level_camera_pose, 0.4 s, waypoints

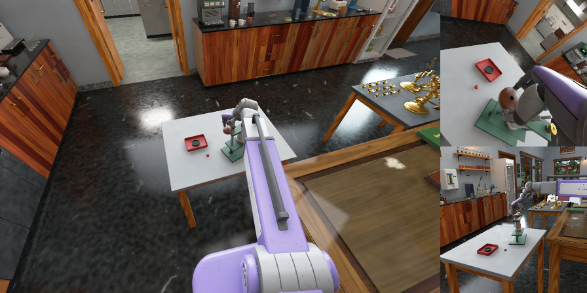R 41 662 698, 0 100 0, -57 0 82, 24, tips 15 14 122, 15 73 123, 7 32 69, -8 28 64, -17 31 57. Base. Head -12 49. Camera 920, 0 75 66, 100 0 0
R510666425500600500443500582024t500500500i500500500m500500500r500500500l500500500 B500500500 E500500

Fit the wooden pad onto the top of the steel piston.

R531650444500600500444500583009t501519496i503480496r500500499l501499501
